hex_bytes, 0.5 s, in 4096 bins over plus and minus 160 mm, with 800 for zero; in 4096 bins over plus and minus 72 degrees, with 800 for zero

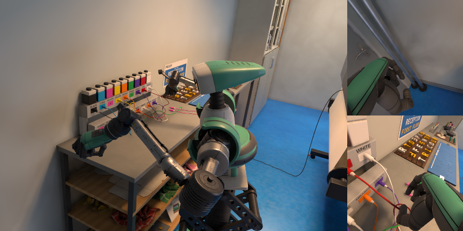R 1 618 1784, -34 93 11, 31 0 95, 13, tips 17 27 106, 17 67 108, 6 43 74, -10 41 65, -21 39 59. L -252 534 835, -22 96 15, 95 18 27, 13, tips 17 -27 106, 17 -67 108, 6 -43 74, -10 -40 66, -22 -39 60. Base. Camera 756, 4 39 92, 100 -9 0

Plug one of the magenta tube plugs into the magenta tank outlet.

4ACBF49EC82A81D7A0DC1800800800800800800800800800800800800800800800800800800800800800DE6800800800800800800800800800800800800800800800800800800
